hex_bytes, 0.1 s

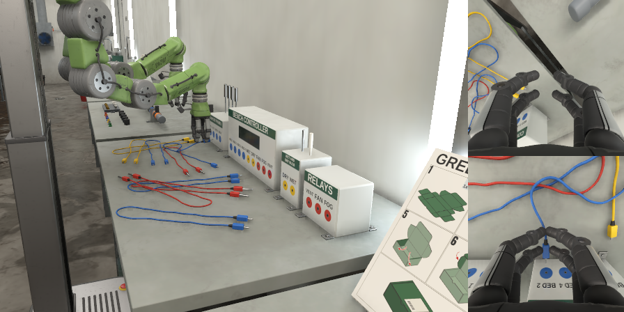R -133 400 1573, 0 100 0, -37 0 93, 0, tips 18 -6 146, 18 6 147, -18 13 146, -18 -13 146. L -260 308 1863, 0 100 0, 36 0 93, 22, tips 18 19 147, 18 -19 147, -18 -19 147, -18 19 147. Base. Camera 454, 0 29 96, 100 0 0

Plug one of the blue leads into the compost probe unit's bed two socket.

7EB8047FB800800800FED800800800800800800800800800800800800800800800800800800D3C800800800800800800800800800800800800800800800
